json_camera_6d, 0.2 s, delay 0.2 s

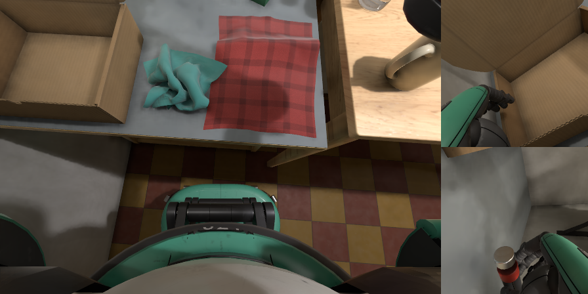R -106 -432 382, 11 -47 88, -98 -17 3, 24, tips 16 27 124, 21 66 125, 4 66 126, -12 58 122, -27 61 109. L -458 -107 259, 0 23 97, 0 97 -23, 96, tips 15 12 123, 21 -106 124, 4 -106 125, -13 -107 122, -28 -104 102. Base. Head 0 55. Camera 342, 0 -23 -97
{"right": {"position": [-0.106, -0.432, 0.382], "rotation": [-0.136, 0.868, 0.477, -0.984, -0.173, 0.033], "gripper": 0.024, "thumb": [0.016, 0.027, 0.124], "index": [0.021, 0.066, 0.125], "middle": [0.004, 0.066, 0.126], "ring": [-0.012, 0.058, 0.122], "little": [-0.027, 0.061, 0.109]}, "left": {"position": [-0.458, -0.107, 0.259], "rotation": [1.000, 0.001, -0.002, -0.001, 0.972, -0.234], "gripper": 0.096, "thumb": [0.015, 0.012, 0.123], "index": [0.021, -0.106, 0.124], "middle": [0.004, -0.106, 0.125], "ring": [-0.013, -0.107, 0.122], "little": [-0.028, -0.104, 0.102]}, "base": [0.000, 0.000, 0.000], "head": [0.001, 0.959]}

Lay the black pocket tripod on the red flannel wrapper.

{"right": {"position": [-0.080, -0.405, 0.347], "rotation": [-0.152, 0.867, 0.475, -0.979, -0.198, 0.048], "gripper": 0.009, "thumb": [0.017, 0.048, 0.117], "index": [0.020, 0.054, 0.122], "middle": [0.004, 0.057, 0.123], "ring": [-0.012, 0.058, 0.122], "little": [-0.027, 0.061, 0.109]}, "left": {"position": [-0.458, -0.107, 0.259], "rotation": [1.000, 0.001, -0.001, -0.001, 0.972, -0.234], "gripper": 0.096, "thumb": [0.015, 0.012, 0.123], "index": [0.021, -0.106, 0.124], "middle": [0.004, -0.106, 0.125], "ring": [-0.013, -0.107, 0.122], "little": [-0.028, -0.104, 0.102]}, "base": [0.000, 0.000, 0.000], "head": [0.001, 0.959]}
